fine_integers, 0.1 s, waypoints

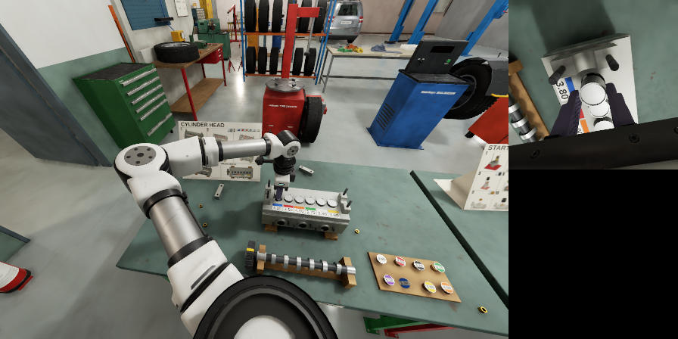R 676 -25 960, 1 0 -100, 100 0 1, 34. Base. Camera 251 12 1478, 71 10 -69, 14 -99 0
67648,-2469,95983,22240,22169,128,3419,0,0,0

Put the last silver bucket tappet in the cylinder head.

67672,-2475,95144,22178,22096,188,50,24,31,1
